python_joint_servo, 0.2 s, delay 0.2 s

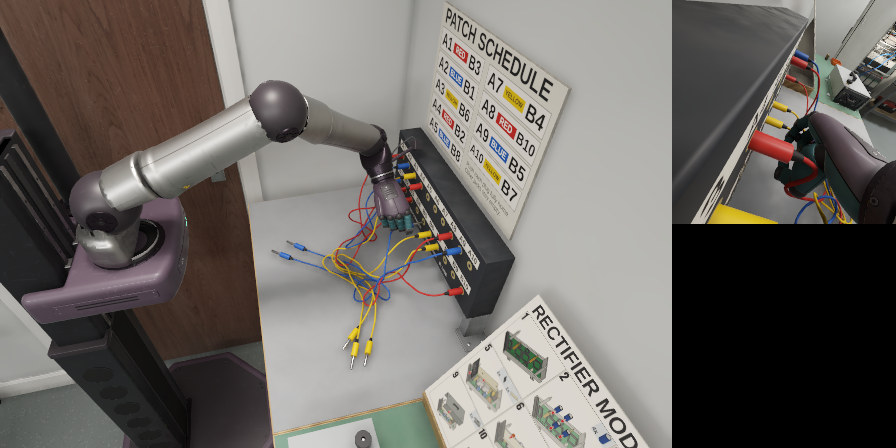R joints 1 67 34 70 101 -79 -25, 669 49 111, 27 -8 -96, -7 -100 6, 1, tips 17 36 106, 19 58 108, 6 45 62, -10 43 56, -22 42 51. Torso joints 804. Base. Camera 346 -642 836, 15 71 -69, 98 -22 -1
arm.servo_j([0.014, 1.161, 0.601, 1.214, 1.771, -1.387, -0.445])
arm.gripper.move(0.001)
arm.move_thumb(0.017, 0.036, 0.106)
arm.move_index(0.019, 0.058, 0.108)
arm.move_middle(0.006, 0.045, 0.062)
arm.move_ring(-0.010, 0.043, 0.056)
arm.move_little(-0.022, 0.042, 0.051)
torso.move(0.804)
base.move(0.000, 0.000, 0.000)

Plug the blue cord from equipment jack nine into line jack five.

arm.servo_j([0.013, 1.162, 0.604, 1.192, 1.775, -1.393, -0.462])
arm.gripper.move(0.000)
arm.move_thumb(0.020, 0.052, 0.096)
arm.move_index(0.022, 0.042, 0.098)
arm.move_middle(0.006, 0.045, 0.063)
arm.move_little(-0.021, 0.041, 0.052)
